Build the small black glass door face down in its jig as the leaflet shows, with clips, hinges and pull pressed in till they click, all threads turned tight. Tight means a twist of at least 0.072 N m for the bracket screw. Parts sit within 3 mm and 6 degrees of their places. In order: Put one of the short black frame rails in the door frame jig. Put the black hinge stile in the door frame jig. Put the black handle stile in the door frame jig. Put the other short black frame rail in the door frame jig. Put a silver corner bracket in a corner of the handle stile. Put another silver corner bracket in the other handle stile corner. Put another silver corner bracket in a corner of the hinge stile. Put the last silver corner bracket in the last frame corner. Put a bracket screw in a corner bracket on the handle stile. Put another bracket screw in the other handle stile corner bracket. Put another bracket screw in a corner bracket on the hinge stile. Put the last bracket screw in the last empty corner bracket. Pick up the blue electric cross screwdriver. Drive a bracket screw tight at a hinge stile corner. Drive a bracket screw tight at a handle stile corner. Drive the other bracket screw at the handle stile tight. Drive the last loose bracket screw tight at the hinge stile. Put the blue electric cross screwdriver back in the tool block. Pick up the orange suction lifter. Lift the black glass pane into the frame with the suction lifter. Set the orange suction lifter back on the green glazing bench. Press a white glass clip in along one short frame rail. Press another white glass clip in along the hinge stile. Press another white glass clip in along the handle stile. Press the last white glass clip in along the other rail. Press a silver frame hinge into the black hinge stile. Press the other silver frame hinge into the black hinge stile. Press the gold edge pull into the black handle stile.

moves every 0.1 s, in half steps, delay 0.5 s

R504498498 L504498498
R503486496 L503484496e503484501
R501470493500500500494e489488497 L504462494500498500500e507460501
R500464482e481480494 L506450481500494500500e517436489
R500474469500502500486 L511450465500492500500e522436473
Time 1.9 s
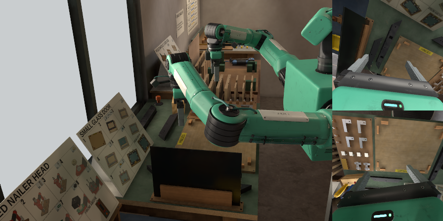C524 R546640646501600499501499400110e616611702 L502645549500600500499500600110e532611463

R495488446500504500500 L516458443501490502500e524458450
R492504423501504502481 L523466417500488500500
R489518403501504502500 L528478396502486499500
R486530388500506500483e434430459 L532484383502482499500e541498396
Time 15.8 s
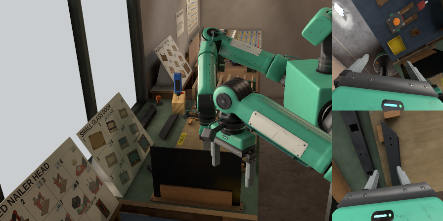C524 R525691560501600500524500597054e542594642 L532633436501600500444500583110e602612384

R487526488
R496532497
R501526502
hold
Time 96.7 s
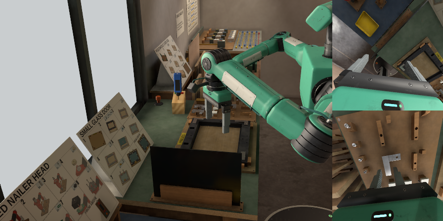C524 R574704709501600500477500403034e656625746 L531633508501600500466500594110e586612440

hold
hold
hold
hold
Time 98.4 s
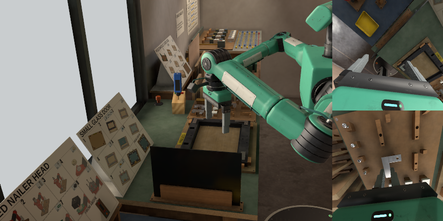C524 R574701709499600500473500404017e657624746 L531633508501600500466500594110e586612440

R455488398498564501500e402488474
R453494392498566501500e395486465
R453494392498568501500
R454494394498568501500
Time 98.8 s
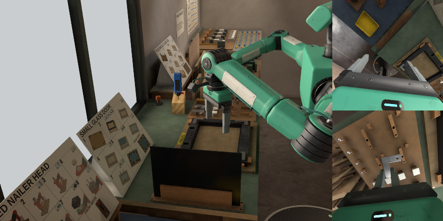C524 R569694699500600500448500415017e648621745 L531633508501600500466500594110e586612440

R454494394498568501500
R454494394498568501500
R454494394497568500500e405488432
R453494395498568501500e410492428
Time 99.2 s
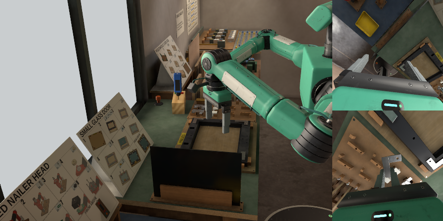C524 R559692677500600500414500448017e626618738 L531633508501600500466500594110e586612440

R451492393498568501500e412492418
R454494394498568501500e420498418
R453494395498568501500e424498410
R453494395498568501500
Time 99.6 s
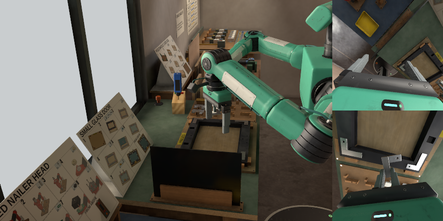C524 R549691655501600500400501495017e606616725 L531633507501600500466500594110e586612440

R456494395498568501500
R456492395498568501500
R454492396498568501500
R453494395500568500500
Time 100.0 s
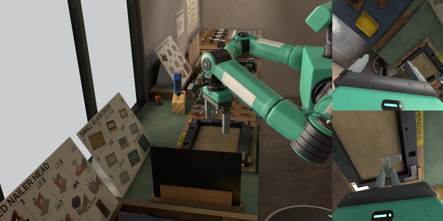C524 R538690632501600500410501543017e588615708 L531633507501600500466500594110e586612440

R454496396500568500500
R454494396498568501500
R455494398500566503500
R459500408500560503500
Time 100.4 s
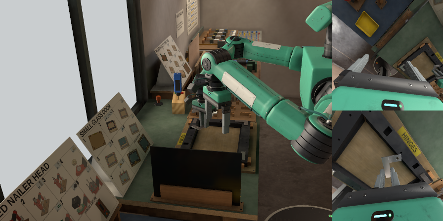C524 R527689610501600499441501581017e576615687 L531633507501600500466500594110e586612440

R465508421500552500500
R475518445498542501500
R484526466498532501500
R491530487500520503500
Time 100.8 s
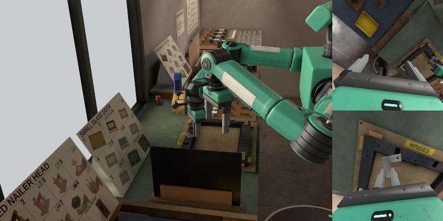C524 R517689588501600499487501599017e568616664 L531633507501600500466500594110e586612440

R497530497500510500500
R503518500500504500500
R503506500
hold
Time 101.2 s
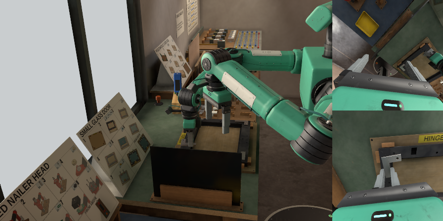C524 R511692574500600499519501598017e567620648 L531633507501600500466500594110e586612440

hold
hold
hold
R503496503
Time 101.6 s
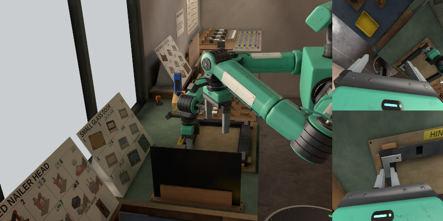C524 R510697573500600499523501597017e567623646 L531633507501600500466500594110e586612440

hold
R503496503
hold
hold
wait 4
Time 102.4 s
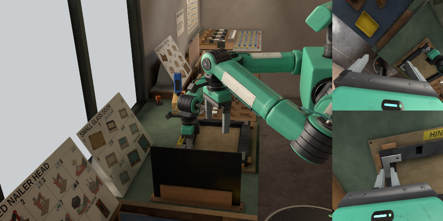C524 R510697574500600499523501597017e567623647 L531633507501600500466500594110e586612440

R503500503
R503506503
R503508503
R500510503
R500510503
R503510503
R503508503
R503508503
R501510502
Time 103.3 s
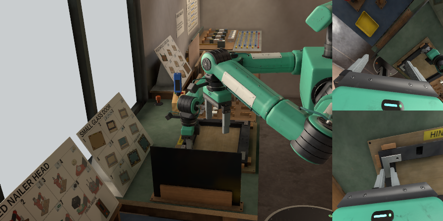C524 R510698574500600499523501597017e567624647 L531633507501600500466500594110e586612440

R503510500
R504510502
hold
hold
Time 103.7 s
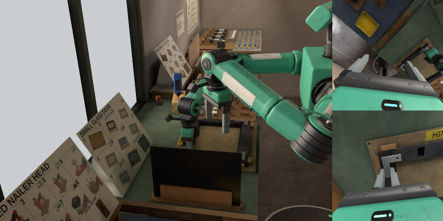C524 R510701574500600499523501597017e566625647 L531633507501600500466500594110e586612440

hold
R501502502502500499517
hold
hold
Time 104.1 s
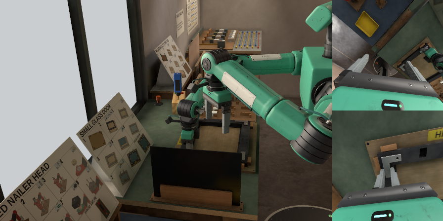C524 R510703574500600499523501597017e566626646 L531633507501600500466500594110e586612440

R503498503
R503490503
R504470505
R508452509
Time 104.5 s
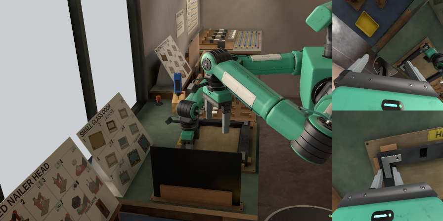C524 R510703574501600500523500597034e566627646 L531633507501600500466500594110e586612440

R514450522
R526458538500500500496
R539466562e508464573
R550474581500500500497
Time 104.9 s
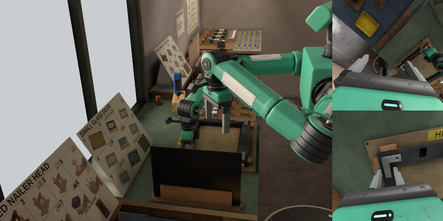C524 R510701574501600500523500597034e566625646 L531633507501600500466500594110e586612440

R559482597
R564490606500500500497
R565494610
R565494610
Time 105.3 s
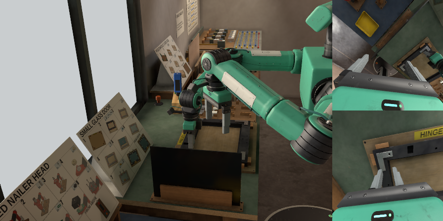C524 R515692582500600500523500597030e567618657 L531633507501600500466500594110e586612440

R567494609
R567492609
R568492611e565484598
R568494611
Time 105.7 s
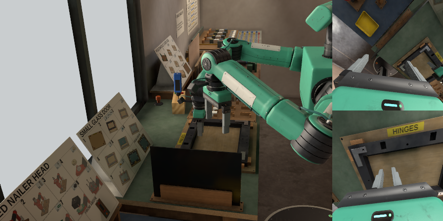C524 R527690603500600500523500597024e574612681 L531633507501600500466500594110e586612440

R567494609
R567496612
R567494612502500499500
R568494611e601504582
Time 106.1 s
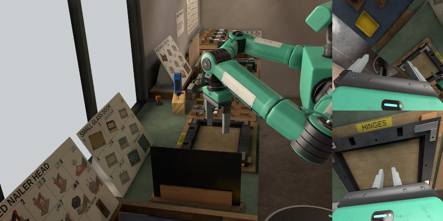C524 R541688625500600499523501597024e586609704 L531633507501600500466500594110e586612440

R567494609e606502572
R567494609
R567494609
R567494609
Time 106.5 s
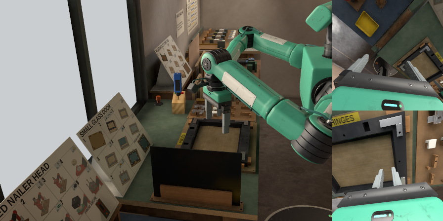C524 R555687648500600500523500597024e605609723 L531633507501600500466500594110e586612440

R567494609502502499500
R567494609e631522534
R565494610
R565492608
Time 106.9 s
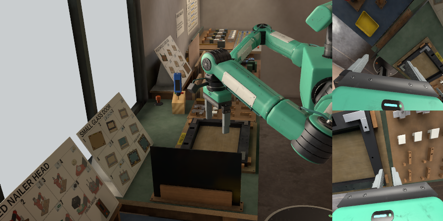C524 R569686671500600499523500597024e630611738 L531633507501600500466500594110e586612440

R565494608
R563498602
R554504588
R541514568
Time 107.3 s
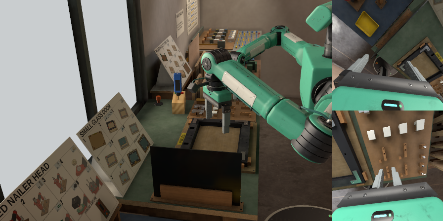C524 R583685693500600500524500597024e658617746 L531633508501600500466500594110e586612440

R527524546
R515532526
R508536512
R503530503
